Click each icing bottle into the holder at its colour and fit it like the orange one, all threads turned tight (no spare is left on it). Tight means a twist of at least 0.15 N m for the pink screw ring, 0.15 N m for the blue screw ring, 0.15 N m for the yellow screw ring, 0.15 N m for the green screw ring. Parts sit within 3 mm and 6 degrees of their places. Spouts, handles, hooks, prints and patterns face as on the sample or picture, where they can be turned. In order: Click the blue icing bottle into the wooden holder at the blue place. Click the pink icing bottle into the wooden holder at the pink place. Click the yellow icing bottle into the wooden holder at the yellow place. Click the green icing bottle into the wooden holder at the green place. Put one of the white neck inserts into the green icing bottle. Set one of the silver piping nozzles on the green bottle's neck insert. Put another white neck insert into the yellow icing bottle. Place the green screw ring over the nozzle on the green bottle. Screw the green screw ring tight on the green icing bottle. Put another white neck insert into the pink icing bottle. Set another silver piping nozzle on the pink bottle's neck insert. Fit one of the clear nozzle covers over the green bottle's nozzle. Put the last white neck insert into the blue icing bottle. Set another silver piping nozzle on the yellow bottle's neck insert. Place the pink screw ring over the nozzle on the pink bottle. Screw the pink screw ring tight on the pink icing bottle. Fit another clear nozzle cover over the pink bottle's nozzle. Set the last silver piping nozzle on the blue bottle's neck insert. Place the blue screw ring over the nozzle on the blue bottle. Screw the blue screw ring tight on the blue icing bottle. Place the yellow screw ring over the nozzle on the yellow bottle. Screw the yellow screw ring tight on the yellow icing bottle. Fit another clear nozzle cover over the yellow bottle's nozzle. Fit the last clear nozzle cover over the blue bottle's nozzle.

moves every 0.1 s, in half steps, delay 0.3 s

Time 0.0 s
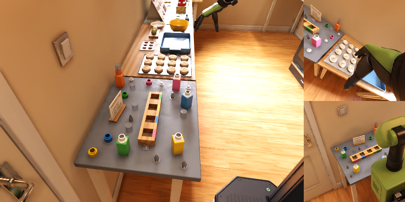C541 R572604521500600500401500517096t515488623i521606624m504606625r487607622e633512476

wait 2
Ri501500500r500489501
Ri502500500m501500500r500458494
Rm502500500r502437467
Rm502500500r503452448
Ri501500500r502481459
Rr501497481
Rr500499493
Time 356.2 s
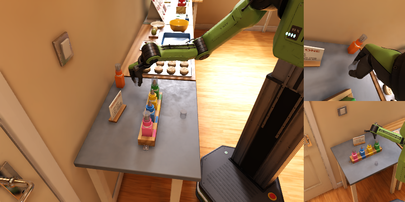C541 R478640448503600503429500571013t516526624i515563625m506545562r490543556e555608469

R542452427498464499500
R539458428497464501500
R537464431496464503500
R533480440496468503500
R527498453497474501500
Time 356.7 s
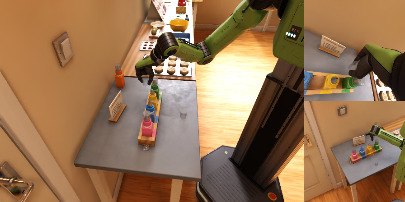C541 R489626429501600503409500542013t516526624i515563625m506545562r490543556e558613463

R516522472497482501500
R506536487498490499500
R502532496
R500516500
R500506500
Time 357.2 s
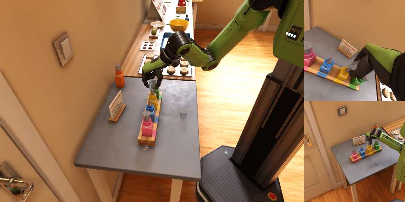C541 R494626419499600501403499522013t516526624i515563625m506545562r490543556e562616458

hold
Rt500520494
hold
hold
R499502497
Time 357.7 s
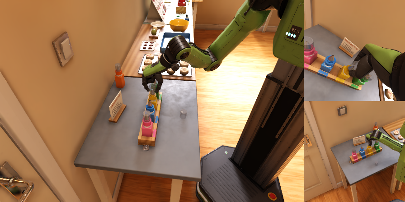C541 R495629419500600500402500522013t516526624i515563625m506545562r490543556e565617459

R499506497500498500500
R499510497
R501512498500498500500
R501512498500498500500
R500510500500498500500t503520494
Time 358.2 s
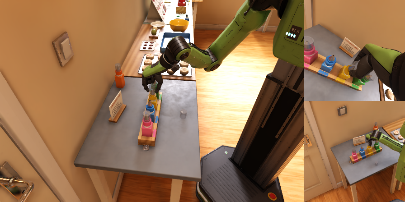C541 R494630418500600500402500521013t515526624i515564625m506545562r490543556e565617459

R500508500
hold
hold
hold
R500506500500498500500
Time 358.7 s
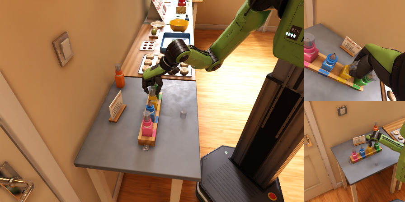C541 R494632418500600500402500520013t516526624i515564625m506545562r490543556e567618459

R500510500
R502514501500498500500
R500516500
R500520500
R499522502501498498500
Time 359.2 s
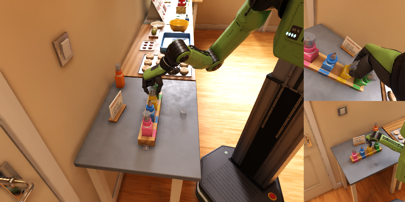C541 R494633418500600500402500519014t516526624i515564625m506545562r490543556e567618459

R501524503
R501526503
R499530502
R501532503502498496500
R498502499501500498500
